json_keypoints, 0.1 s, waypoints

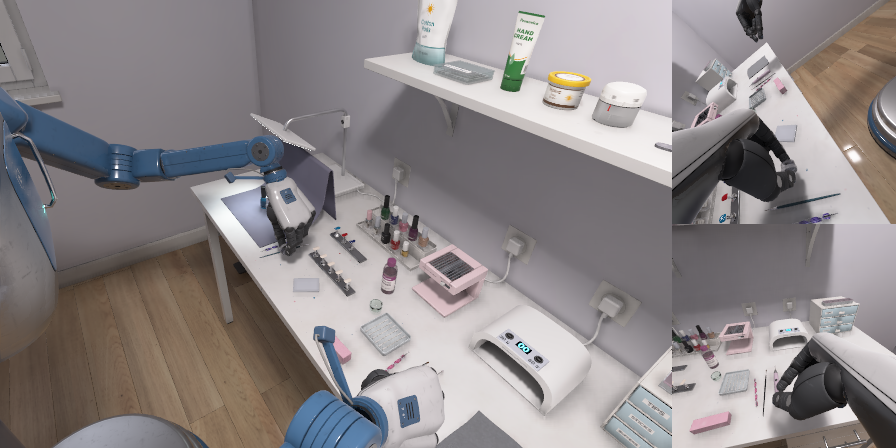R 571 -402 161, 26 56 -79, 91 -42 0, 0, tips 21 54 177, 23 78 178, 9 62 106, -14 57 94, -30 56 85. L 653 125 63, 1 10 -100, -9 99 10, 2, tips 20 -50 176, 23 -84 177, 9 -64 88, -14 -61 79, -31 -59 72. Camera 262 -666 779, 47 66 -59, 83 -56 3
{"right": {"points": [539.9, -468.9, 255.5, 562.2, -397.8, 160.9, 580.4, -406.1, 161.0], "thumb": [21.3, 54.2, 177.0], "index": [23.0, 78.4, 178.3], "middle": [8.6, 61.5, 105.7], "ring": [-14.3, 56.7, 93.7], "little": [-30.1, 55.5, 84.6]}, "left": {"points": [651.8, 112.8, 182.6, 651.7, 135.8, 64.3, 653.8, 113.6, 62.1], "thumb": [20.1, -50.2, 175.9], "index": [22.5, -83.6, 177.4], "middle": [9.2, -64.1, 88.3], "ring": [-14.5, -61.0, 79.5], "little": [-31.3, -59.2, 72.3]}}

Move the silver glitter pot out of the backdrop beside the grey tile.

{"right": {"points": [539.8, -468.6, 255.5, 561.8, -397.2, 161.0, 580.9, -406.0, 161.1], "thumb": [21.3, 54.3, 177.0], "index": [23.0, 78.6, 178.3], "ring": [-14.5, 56.9, 93.7], "little": [-30.0, 55.3, 85.2]}, "left": {"points": [651.1, 100.1, 159.7, 649.8, 120.9, 41.1, 651.6, 101.1, 39.3], "thumb": [22.6, -62.4, 171.6], "index": [24.2, -70.7, 173.3], "middle": [8.6, -64.1, 88.6], "ring": [-14.8, -61.6, 79.5], "little": [-31.0, -59.2, 72.6]}}
